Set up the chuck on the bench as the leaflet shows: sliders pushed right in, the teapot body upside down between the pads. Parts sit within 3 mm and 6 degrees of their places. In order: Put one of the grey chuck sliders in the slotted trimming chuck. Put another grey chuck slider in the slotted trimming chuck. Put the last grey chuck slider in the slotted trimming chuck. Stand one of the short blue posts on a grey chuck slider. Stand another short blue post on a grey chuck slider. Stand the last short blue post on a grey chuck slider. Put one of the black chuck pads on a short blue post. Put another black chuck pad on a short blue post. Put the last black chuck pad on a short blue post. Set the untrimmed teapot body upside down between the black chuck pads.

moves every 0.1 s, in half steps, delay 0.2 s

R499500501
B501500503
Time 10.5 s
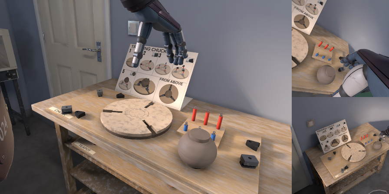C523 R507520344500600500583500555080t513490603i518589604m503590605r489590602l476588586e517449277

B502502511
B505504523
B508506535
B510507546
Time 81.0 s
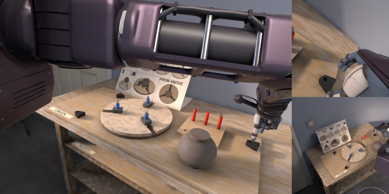C523 R597582375500600500568500573053t513506604i519572605m505572605r492534555l483533550e550508306

R499524503499498498500t500506500i500494500m500495500
R500548504
R499556503i500494500m500495500
R498548501t500504500i500495500m500495500
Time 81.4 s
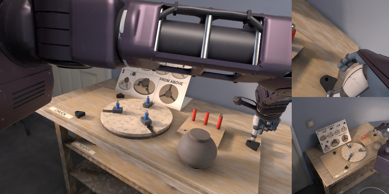C523 R598585375500600500567500574048t513509604i519569605m505570605r492534555l483533550e550509307

R497530499t500504500i500496500m500495500
Rt500504500i500496500m500495500
Rt500504500i500496500m500495500
Rt500504500i500496500m500495500
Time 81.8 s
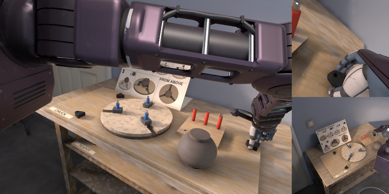C523 R598593375500600500567500574036t513514604i519563605m505564605r492534555l483533550e551511313

Rt500504500i500496500m500495500
Rt500504500i500496500m500495500
Rt500499500i500496500m501500500
Ri500496501
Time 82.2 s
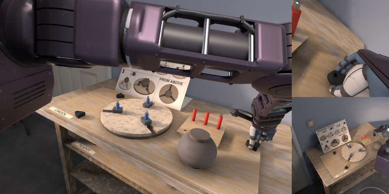C523 R598593375500600500567500574028t513518605i519558605m505559605r492534555l483533550e551511313

Ri500496501
Ri500495500
Ri500493499
R490484504i500493499
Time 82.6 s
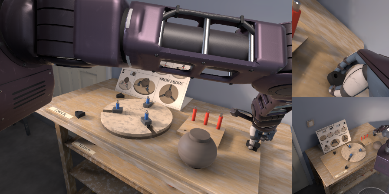C523 R598593375500600500567500574027t513516605i520553606m506559605r492534555l483533550e551511313

R480460506500496500500i500496500
R455440514500492500500t500507499i500499499m499497499
R421436524500486500500t500508499i500499499m499496499r500500498l500500498
R394438534500482500500t500508499i500498499m500496499
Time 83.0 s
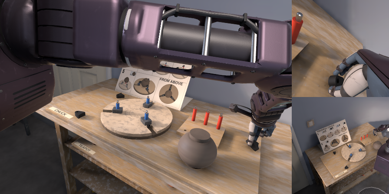C523 R594587377500600500565500576023t513517604i520547605m506558605r492534555l483533550e550509308

R383444539500480500500t500503501i500497501m500497501r500500501l500500501
R379456541500480500500t500503501m500497501
R376470543500478500500t500503501i500496501m500496501
R373480542498478501500t500505500i500496500m500495500
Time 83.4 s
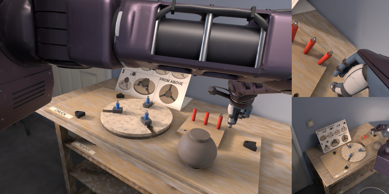C523 R575576383501600500557499582013t513524604i520546606m505554605r492534555l482533549e549507302

R373488542498478501500t500506500m500494500
R371490543501476502500t500506500m500494500
R371492543501476502500t500506500m500494500
R373492542498478501500t500506500m500494500
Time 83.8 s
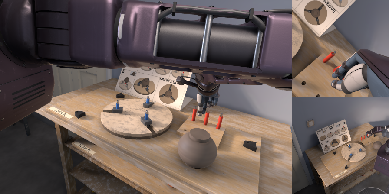C523 R550572391501600500543499590002t513529605i520541605m505548606r492534556l482533550e550507306

R375490541498478501500t500503499i500500499m500498499e505504579
R373490542500478500500t501508497i499498499m500497498r500500499l500500499e500500590
R373490542500478500500t500505499i500499500m500498499r500500498l500500498
R373494542500478500500t501506498i500499499m500498499r500500497
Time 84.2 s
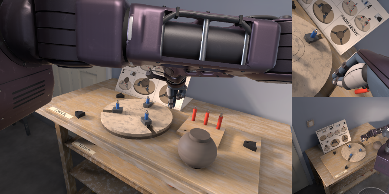C523 R525570400501600500529500596000t512533605i520540605m505543605r492534556l482533550e551509319

R373494542501478502500l500500498
R370496542501476502500t501504499i500499500r499500498l500501499e466506614
R372498541500478500500t501505499l500501499e455506616
R389500537500480500500r500500499l500501499e449502603
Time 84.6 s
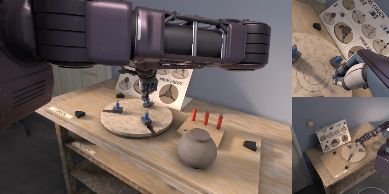C523 R499569409501600501513499599000t512534605i520539605m505542605r492534553l482533548e548510341

R411500528500484500500e457508574
R442500517500490500500t501504499i499500500m500499500e472504546
hold
R493500500l500499501
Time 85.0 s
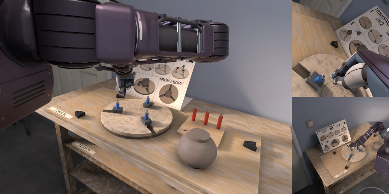C523 R478569416501600500500500600000t512535605i520541605m505542605r492534552l482534547e539511362

Rr500500501
R497498499
hold
Ri500498499
hold
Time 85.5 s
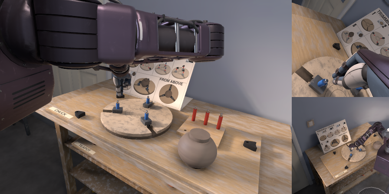C523 R477569416501600500500500600000t512535605i519542605m506543605r492534553l482533548e537511364

hold
Rt501503499
Rl501500501
Rr500500501
hold
Rt501505498
hold
